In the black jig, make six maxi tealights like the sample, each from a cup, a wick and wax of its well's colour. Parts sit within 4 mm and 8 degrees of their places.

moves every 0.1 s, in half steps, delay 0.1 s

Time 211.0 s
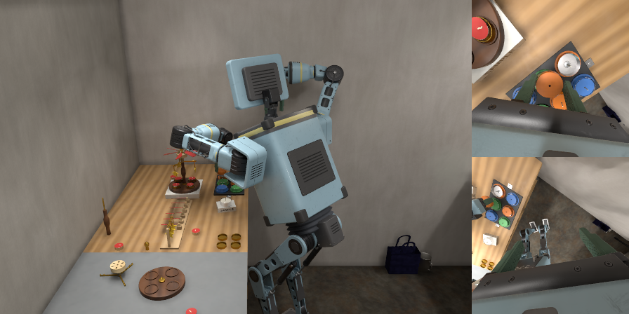C522 R549646780500600500574500567110e626596770 L475718757488598514577500564052e434647690

L508506566502490500500
L504512540502496500500
L501514518
L501512506
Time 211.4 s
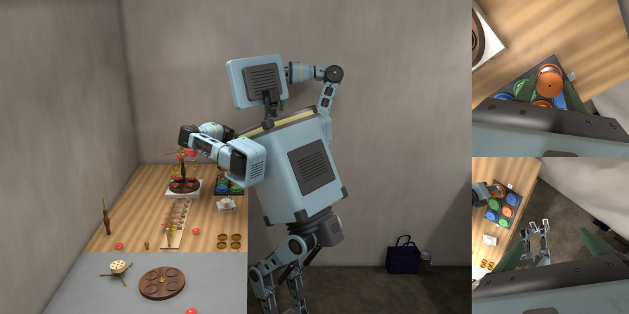C522 R549646780500600500574500567110e626596770 L476720767487598514573500568052e440650698

L500508500
hold
hold
hold
hold
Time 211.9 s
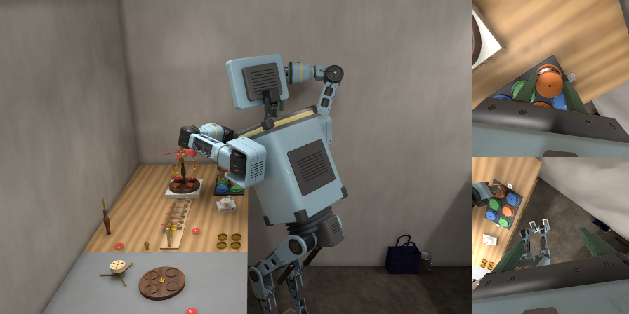C522 R549646780500600500574500567110e626596770 L476721767487598514574500568052e440650698

hold
L500512500
L498526498
L500532498e503508504
L500528498e503508504
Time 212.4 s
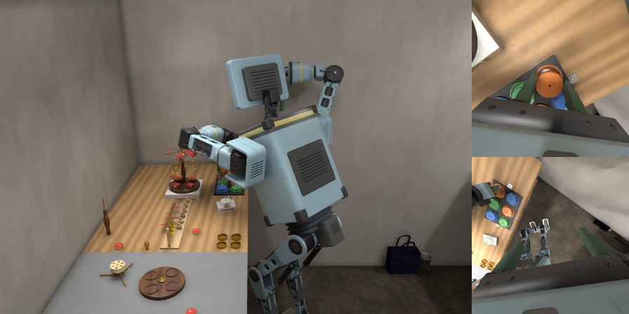C522 R549646780500600500574500567110e626596770 L476726767487598514573500568052e440652698

L500524500
L500522500
L500512500
L500506500500500500510
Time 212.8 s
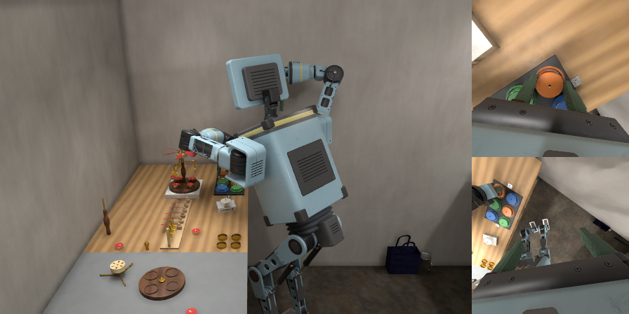C522 R549646780500600500574500567110e626596770 L476730767487598514573500568052e440655698

L500502500
hold
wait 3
L500486500
L502470498
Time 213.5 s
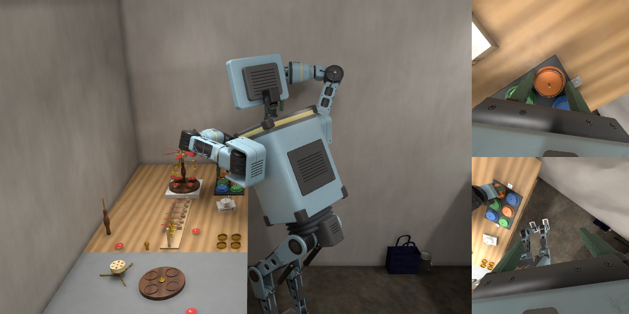C522 R549646780500600500574500567110e626596770 L476730767487598514573500568062e440654698

L505444493
L512424486498500498518
L526416470493500493500e496452486
L541418453488500490500e496452486
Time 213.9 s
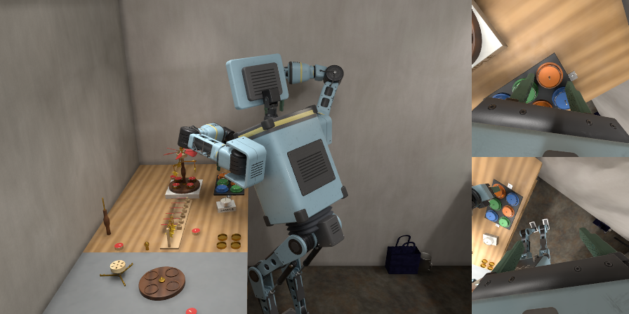C522 R549646780500600500574500567110e626596770 L478717764489598513574500568076e439646696

Re498500500 L548426444486500488500e498460486
L552436441486500488500e500468490
L545450449488500490500e498478490
L534464460491500491500e499484492
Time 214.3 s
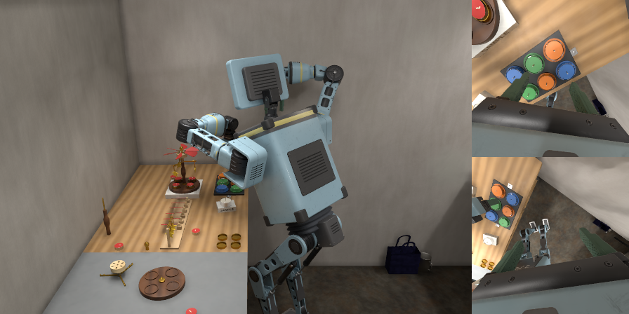C522 R549646780500600500574500567110e626595770 L488702752497600504574500568080e438639693

L522478472493500495500
L513486482
L507492491
L504496497
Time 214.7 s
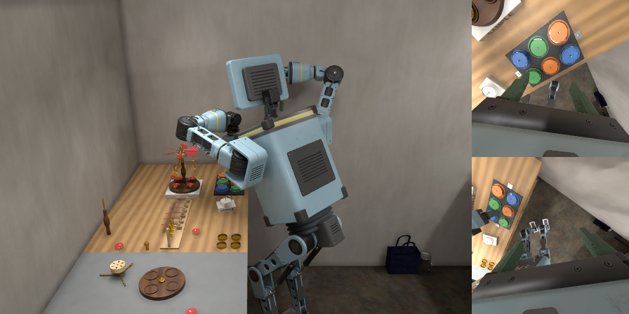C522 R549646780500600500574500567110e626596770 L493697747500600500574500567080e438637692

hold
L502500500
hold
hold
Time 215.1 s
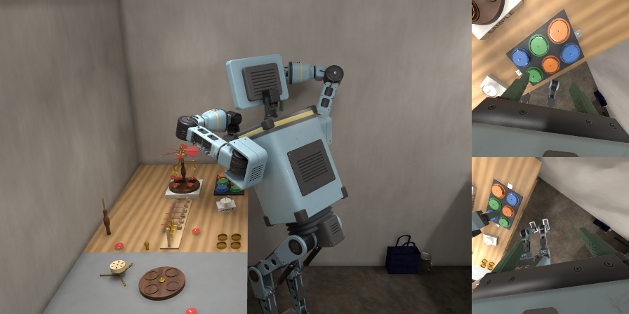C522 R549646780500600500574500567110e626596770 L493697747500600500574500567080e438637692

hold
hold
hold
hold
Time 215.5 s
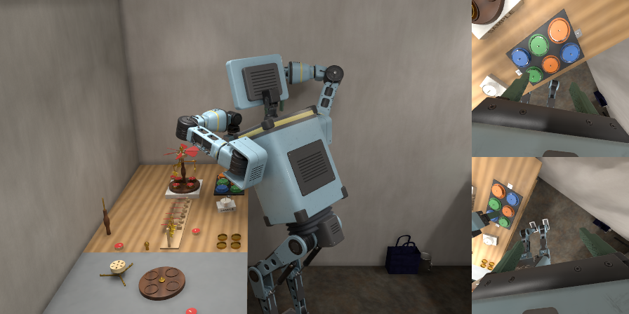C522 R549646780500600500574500567110e626596770 L493697747500600500574500567080e438637692

hold
hold
hold
hold
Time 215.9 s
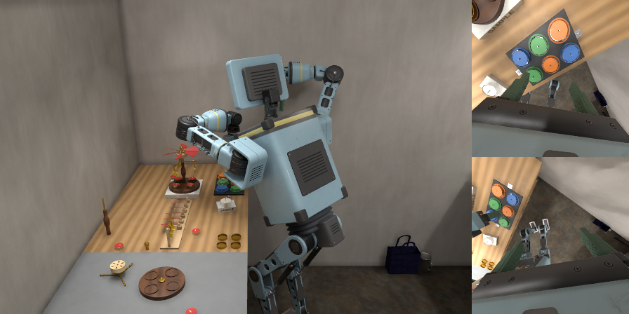C522 R549646780500600500574500567110e626596770 L493697747500600500574500567080e438637692

done
